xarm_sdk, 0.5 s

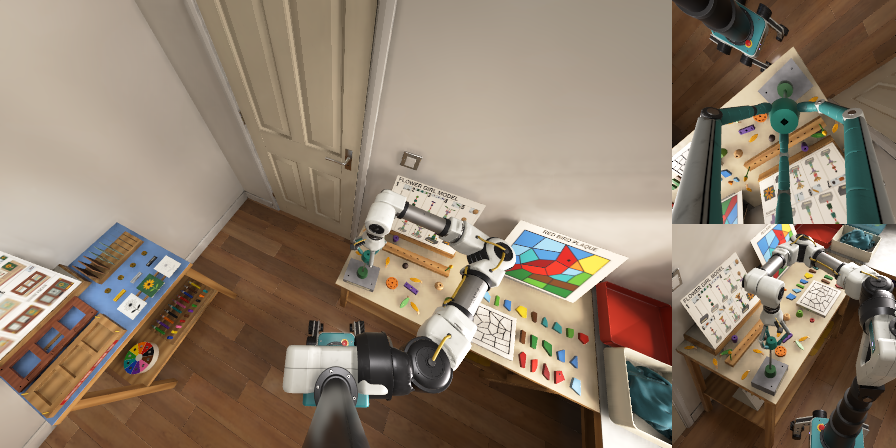R 392 -129 288, -1 0 -100, 100 -4 -1, 42, tips 0 -27 199, 24 14 198, -23 14 199. Base. Camera 52 -7 1155, 49 1 -87, 2 -100 0
arm.set_servo_cartesian([392.3, -129.0, 287.9, -179.3, 0.0, 87.9])
arm.set_gripper_position(206)
arm.move_thumb(0.0, -27.3, 198.8)
arm.move_index(24.5, 14.2, 198.4)
arm.move_middle(-23.5, 13.7, 198.9)
base.move(0.0, 0.0, 0.0)

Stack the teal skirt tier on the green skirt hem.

arm.set_servo_cartesian([392.7, -129.2, 282.9, -178.8, -0.1, 87.9])
arm.set_gripper_position(133)
arm.move_thumb(0.0, -19.8, 197.3)
arm.move_index(10.8, 8.0, 195.0)
arm.move_middle(-9.8, 7.2, 195.3)
base.move(-0.1, 0.1, 0.0)
